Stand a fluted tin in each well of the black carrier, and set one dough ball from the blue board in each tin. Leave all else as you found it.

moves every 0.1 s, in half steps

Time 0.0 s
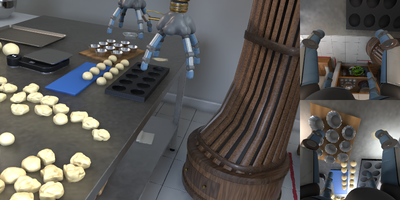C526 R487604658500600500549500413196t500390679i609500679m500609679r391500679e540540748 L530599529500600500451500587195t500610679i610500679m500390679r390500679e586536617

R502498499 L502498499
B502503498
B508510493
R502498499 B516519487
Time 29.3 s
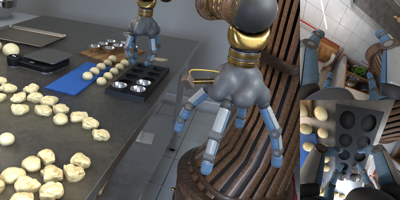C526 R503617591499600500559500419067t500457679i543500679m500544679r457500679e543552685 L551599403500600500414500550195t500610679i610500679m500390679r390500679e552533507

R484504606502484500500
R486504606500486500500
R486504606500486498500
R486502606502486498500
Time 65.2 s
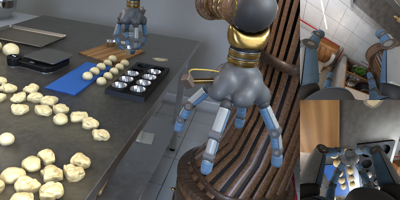C526 R490616625500600500535500406057t500461678i538500679m500538679r463500679e555546710 L551599403500600500414500550195t500610679i610500679m500390679r390500679e552533507

R539502407498488500500
R537508407500488500500
R535516410500490500500
R531532426498492500500
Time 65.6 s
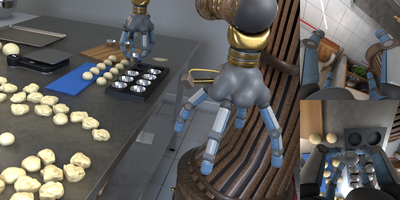C526 R498619605500600500543500410057t500461678i538500679m500538679r463500679e549550698 L551599403500600500414500550195t500610679i610500679m500390679r390500679e552533507

R523548448498494500500
R512550474498496500500
R506542494
R502524502
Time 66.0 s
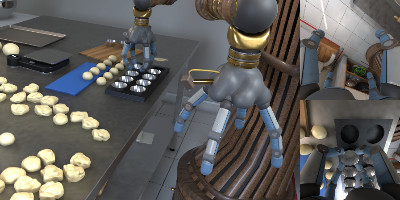C526 R501629599501600500545500411057t500461678i538500679m500538679r463500679e549553692 L551599403500600500414500550195t500610679i610500679m500390679r390500679e552533507

R500506504500500502500
hold
R502498502
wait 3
R502498504
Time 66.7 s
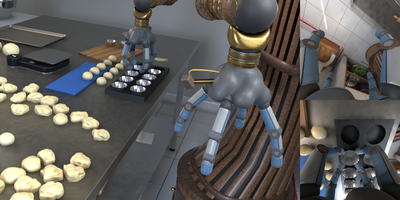C526 R500630600500600500545500411057t500461678i538500679m500538679r463500679e549553692 L551599403500600500414500550195t500610679i610500679m500390679r390500679e552533507

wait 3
R502500502t500502499i496500499m500497499r503500499
Rt500501500i499500500m500499500r501500500
Rt500499500i501500500m500501500r499500500
Rt500498500i502500500m500502500r498500500
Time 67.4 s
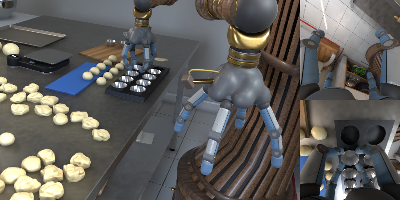C526 R500630600500600500545500411060t500460679i539500679m500539679r462500679e550553692 L551599403500600500414500550195t500610679i610500679m500390679r390500679e552533507

R502496500t500497500i502500500m500502500r498500500
R502488500t500497500i503500500m500503500r497500500
R500470502i504500500m500503500r496500500
R498456510m500503500r496500500
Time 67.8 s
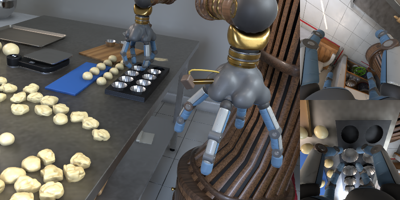C526 R500625600500600500545500411066t500457679i542500679m500542679r458500679e549553692 L551599403500600500414500550195t500610679i610500679m500390679r390500679e552533507

R494450534
R489456560
R485472584
R479486598
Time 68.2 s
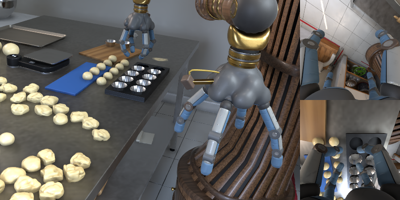C526 R497617614499600500545500411067t500457679i544500679m500543679r456500679e551549702 L551599403500600500414500550195t500610679i610500679m500390679r390500679e552533507

R479496602
R479502604
R479504604
R479504602
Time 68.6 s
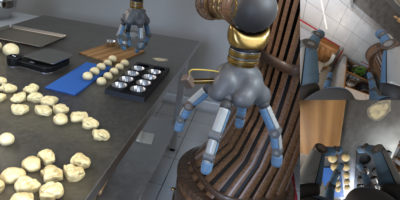C526 R492618637500600500546500411067t500457679i544500679m500543679r456500679e557543717 L551599403500600500414500550195t500610679i610500679m500390679r390500679e552533507

R479502602
R479502602e525476542
R479502602e525478538
R479504600
